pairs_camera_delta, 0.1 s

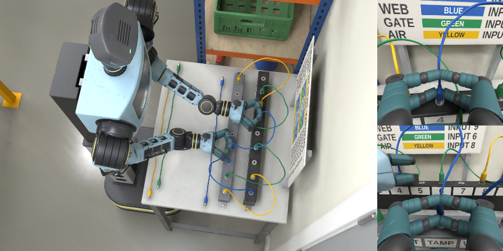R 177 77 1850, 99 11 -3, -12 94 -33, 0, tips 19 -5 108, 19 6 109, -19 4 103, -19 -5 106. L 287 -33 1828, 98 21 -6, -22 93 -31, 0, tips 19 4 107, 19 -5 106, -19 -12 108, -19 10 107. Base. Camera 1849, -4 -33 -94

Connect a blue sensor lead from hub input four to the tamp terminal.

R: position x=-2 y=-2 z=-13 rotation rx=+0.0 ry=-1.4 rz=-1.1 thumb thumb_x=+0 thumb_y=+15 thumb_z=-14 index index_x=+0 index_y=-21 index_z=-22 middle middle_x=+0 middle_y=-13 middle_z=-10 ring ring_x=+0 ring_y=+15 ring_z=-15 | L: position x=-1 y=+0 z=+0 rotation rx=+0.0 ry=+0.0 rz=+0.1 thumb thumb_x=+0 thumb_y=-13 thumb_z=-12 index index_x=+0 index_y=+18 index_z=-19 middle middle_x=+0 middle_y=+20 middle_z=-19 ring ring_x=+0 ring_y=-19 ring_z=-18 | base forward=+0 left=+0 turn_left=+0.0
